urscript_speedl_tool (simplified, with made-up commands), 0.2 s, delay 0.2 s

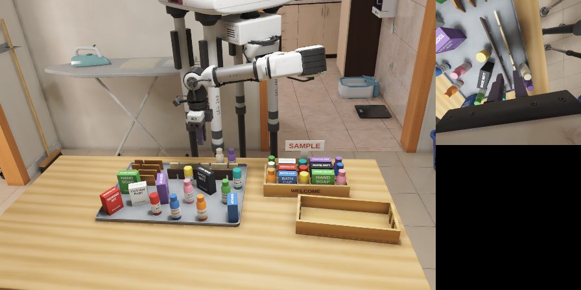R -102 603 1132, 0 100 0, 26 0 97, 21. Base. Camera 759, -4 49 87, 100 7 0

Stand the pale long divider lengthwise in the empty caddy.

speedl(in_tool([0.094, 0.026, 0.122, -0.01, -0.03, -0.18]), a=5)
rq_move(207)
set_base([0.000, 0.000, 0.00])
